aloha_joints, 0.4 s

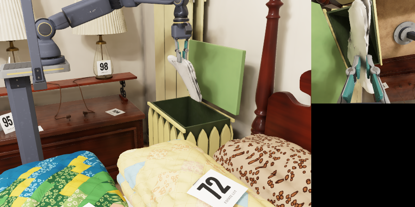R joints -2 69 -73 62 64 84 45, 609 -250 1001, 2 -2 -100, -99 17 -2, 11. Camera 55 -1269 1218, 37 87 -33, 92 -40 -2
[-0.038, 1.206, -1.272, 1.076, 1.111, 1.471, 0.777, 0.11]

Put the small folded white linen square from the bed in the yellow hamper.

[-0.049, 1.335, -1.211, 1.033, 1.183, 1.365, 0.671, 0.06]
